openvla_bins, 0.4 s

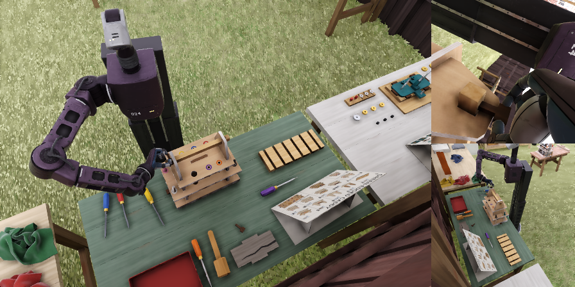R -179 50 1072, 84 -15 53, -43 -77 47, 11, tips 14 22 91, 15 54 91, 5 38 52, -8 37 47, -19 36 43. Base. Camera 1300, 1 -50 -87

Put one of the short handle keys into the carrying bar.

130 133 134 131 118 134 0 128 128 128 128 128 128 128 128 128 128 128 128 128 128 128 128 128 128
